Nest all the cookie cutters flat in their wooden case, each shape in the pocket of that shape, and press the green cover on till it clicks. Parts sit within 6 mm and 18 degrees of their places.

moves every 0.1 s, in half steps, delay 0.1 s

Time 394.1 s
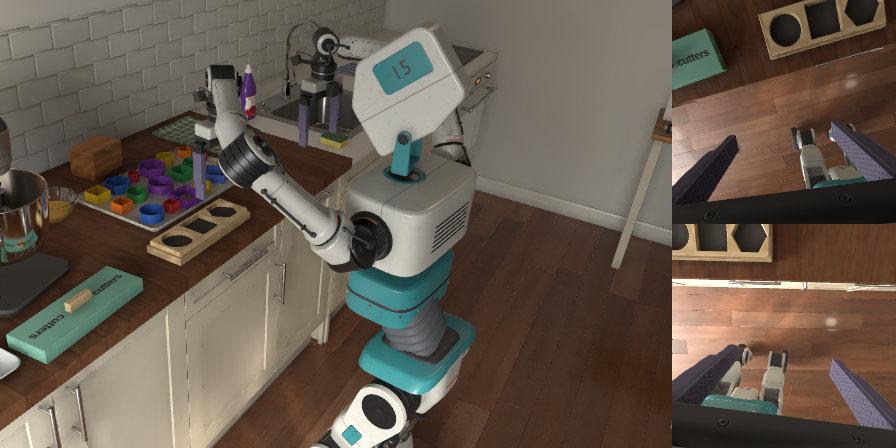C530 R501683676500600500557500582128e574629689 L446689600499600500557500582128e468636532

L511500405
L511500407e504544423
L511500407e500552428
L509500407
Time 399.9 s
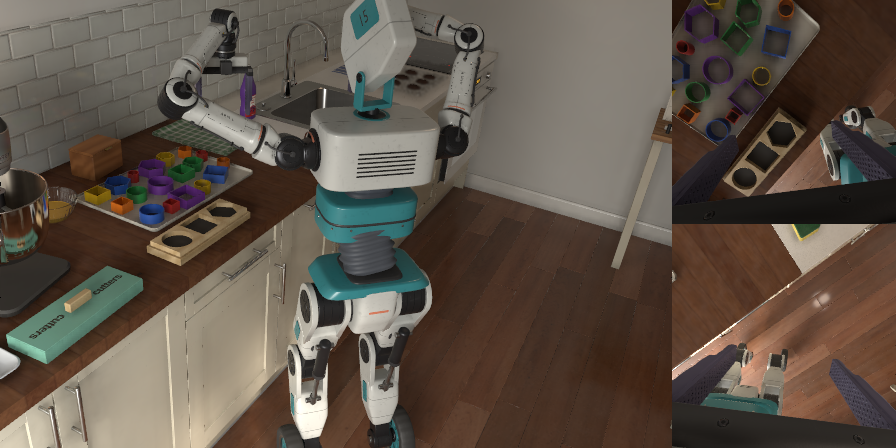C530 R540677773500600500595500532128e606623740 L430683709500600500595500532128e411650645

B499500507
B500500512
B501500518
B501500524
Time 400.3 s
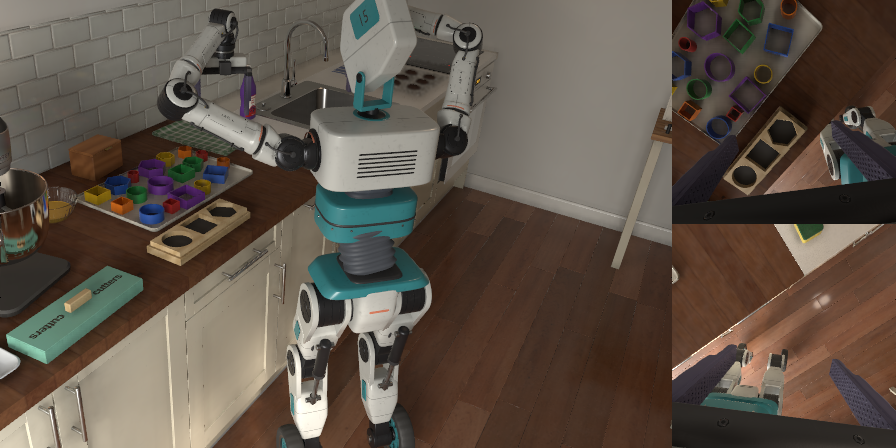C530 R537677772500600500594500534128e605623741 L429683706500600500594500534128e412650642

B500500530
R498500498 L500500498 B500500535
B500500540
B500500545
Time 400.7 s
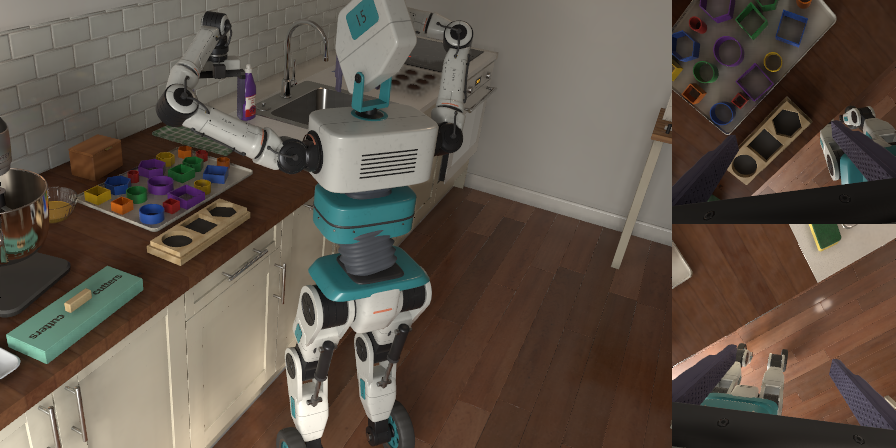C530 R528677772500600500591500542128e597623747 L426683697500600500591500542128e414650631

B500500550
L500500498 B500500554
B500500558
B500500562
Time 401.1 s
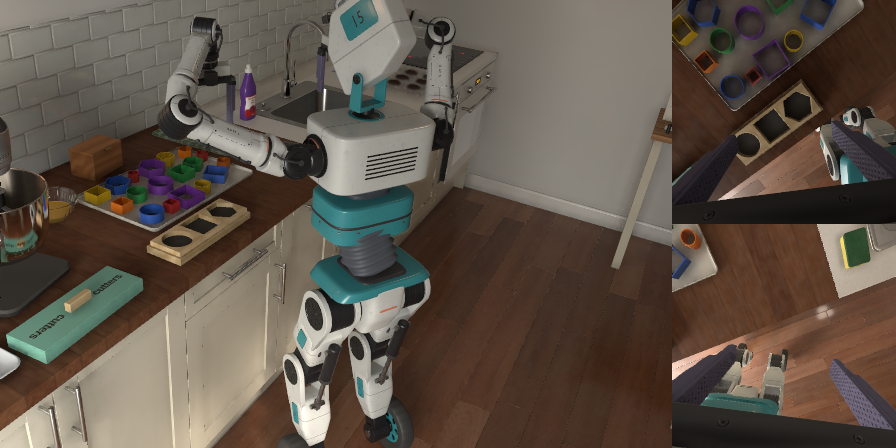C530 R511677769500600500583500556128e584623754 L422683679500600500583500555128e420650612

B500500566
B500500569
L500500498 B500500572
B500500575
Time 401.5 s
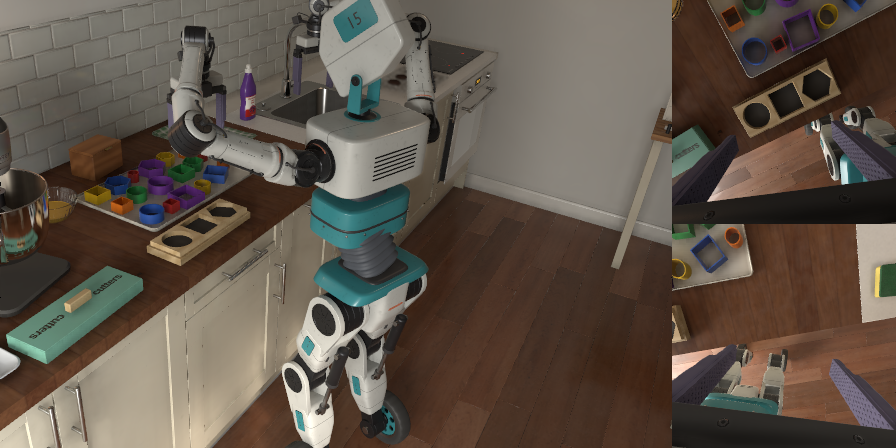C530 R491677761500600500570500571128e565623761 L421683655500600500571500571128e432650589

B500500578
B500500580
R498500498 B500500582
B500500583
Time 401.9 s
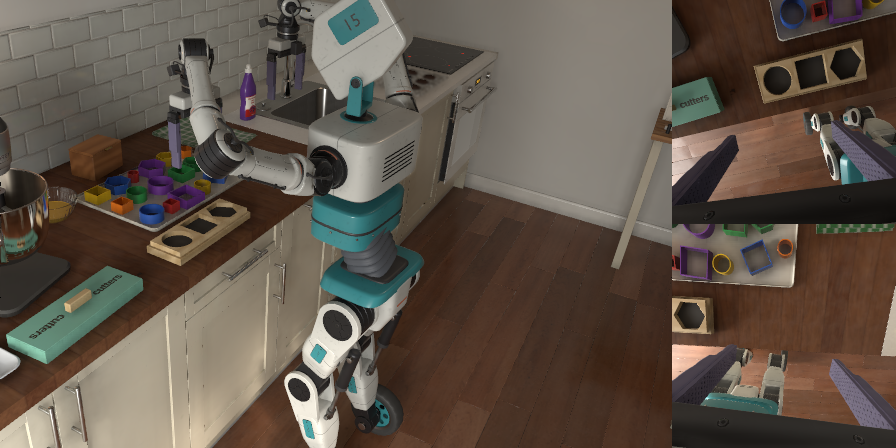C530 R469677746500600500552500586128e541623763 L426683627500600500552500585128e453651565

R500500500 B500500584
B500500585
B500500586
B500500585
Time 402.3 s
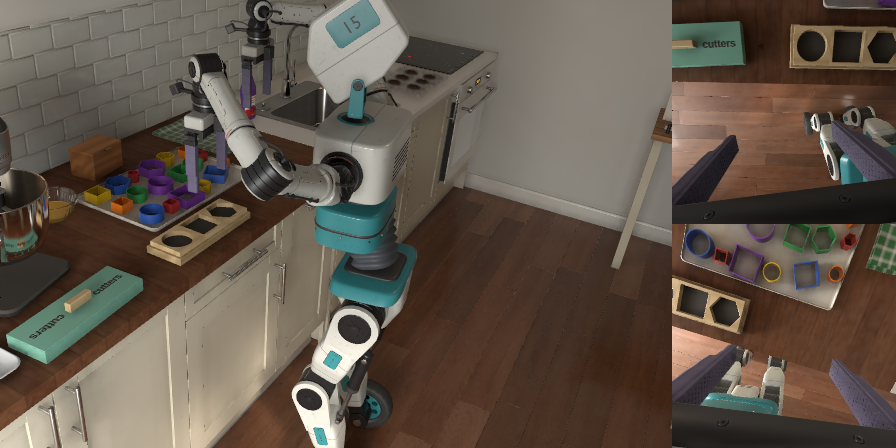C530 R450677725500600500528500596128e515623760 L439683599500600500528500596128e481651546

B500500584
B500500584
B500500583
B500500581
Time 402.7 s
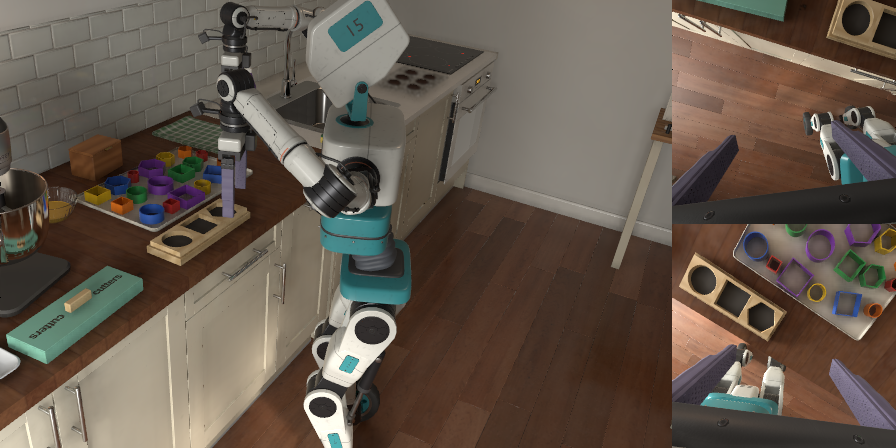C530 R437677699500600500503500600128e491623750 L459683574500600500503500600128e513651534

B500500579
B500500577
B500500575
B500500572
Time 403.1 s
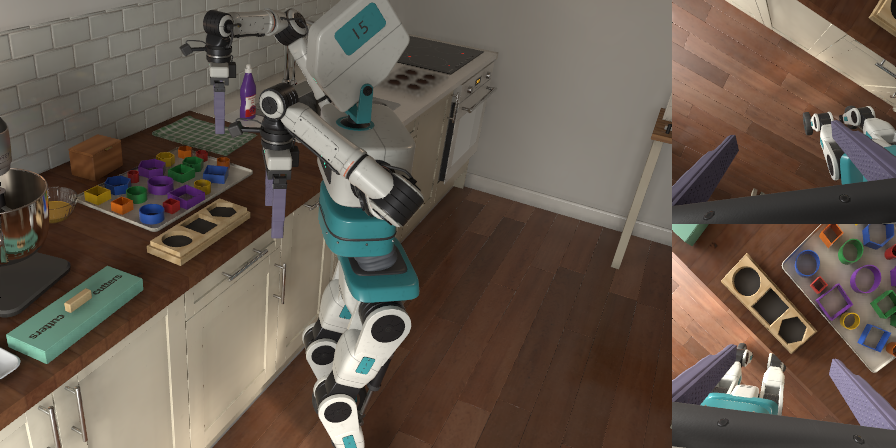C530 R432677673500600500478500598128e472623735 L483683557500600500479500598128e544651531

B500500568
B500500565
B500500561
B500500557
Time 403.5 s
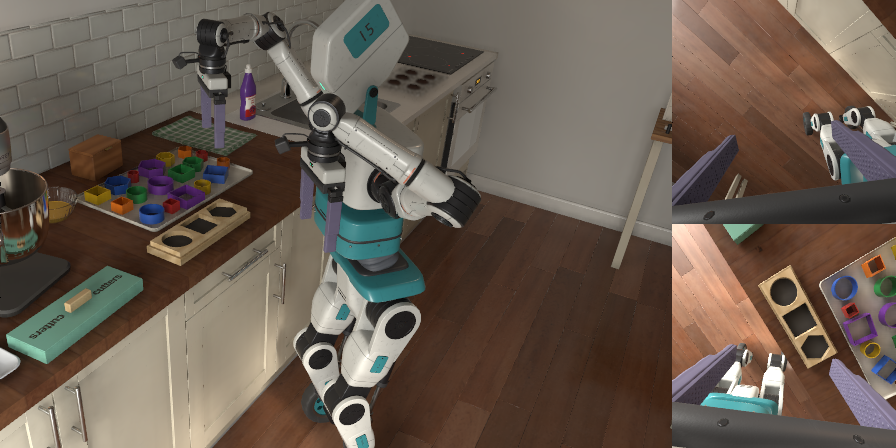C530 R432677650500600500458500591128e458623719 L507683547500600500458500591128e572651535

B500500552
L498500500 B500500548
R500500502 B500500543
B500500538
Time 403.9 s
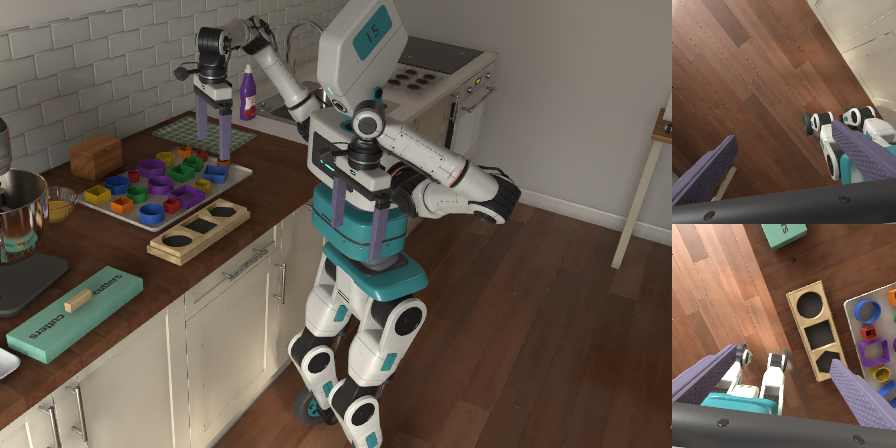C530 R436677632500600500444500583128e450623705 L526683543500600500444500583128e592651541

B500500533
B500500528
B500500523
B500500517
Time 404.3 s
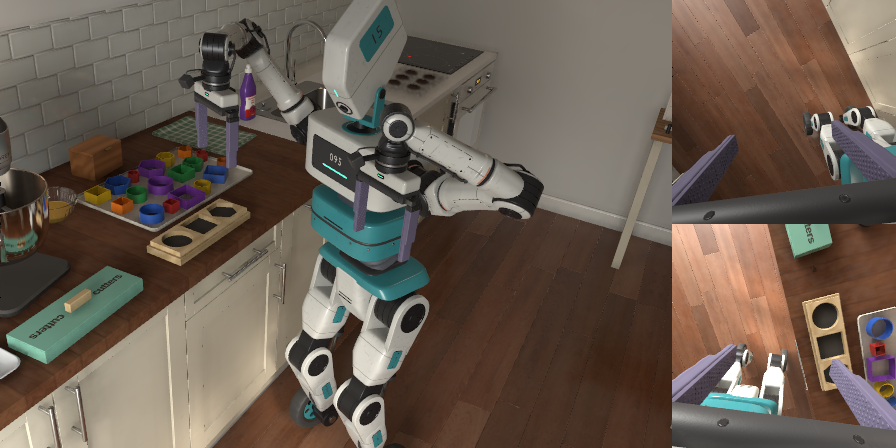C530 R439677621500600500436500577128e446623695 L538683542500600500436500577128e605651547

R498500502 L498500500 B500500511
B500500505
hold
hold
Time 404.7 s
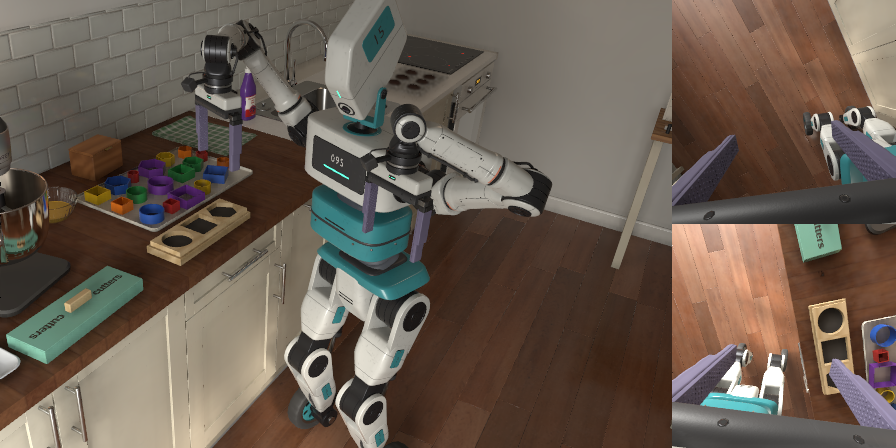C530 R441677618500600500433500574128e445623692 L542683542500600500433500574128e609650550

hold
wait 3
R504502498500502498500
R506504496498506496500
R508506493498508496500
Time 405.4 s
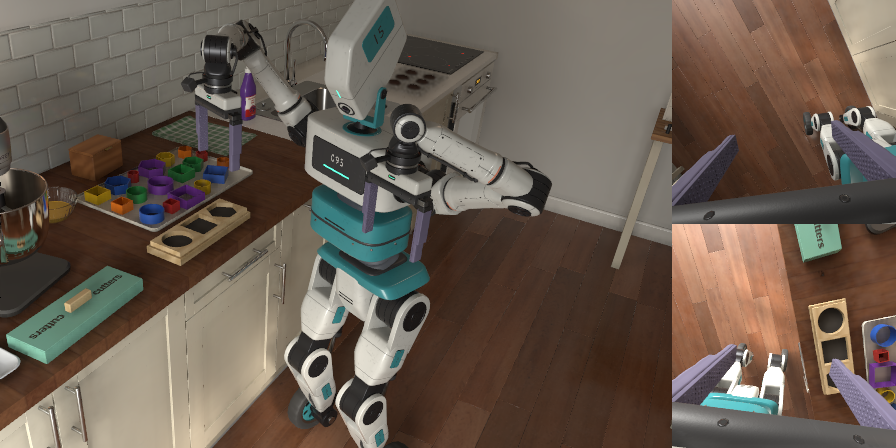C530 R441677618500600500434501575128e445623692 L542683542500600500433500574128e609650550

R509506493498508494500
R511506491497510492500e488510497
R513506489497512492500e484512497
R515508487497514490500e486512499
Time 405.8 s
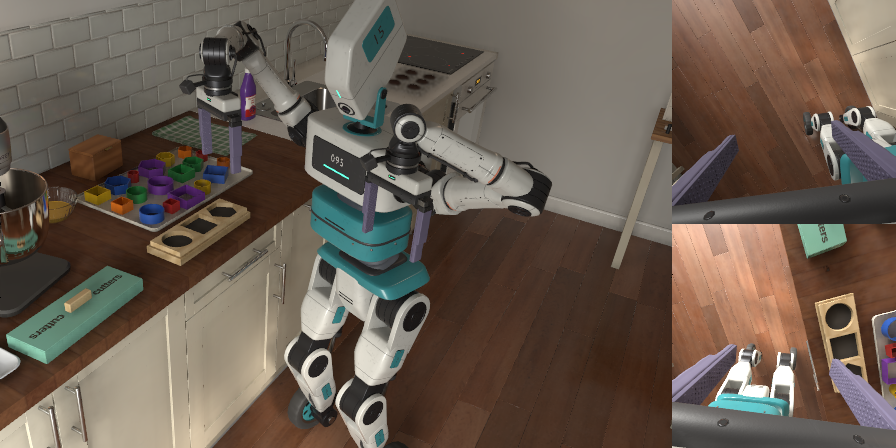C530 R443678616505600498439505579128e443624692 L542683542500600500433500574128e609650550

R517508487495516488500e488512501
R521510486495518486500e486514501
R523508484497520486500e484514499
R525508484497522484500e482516497
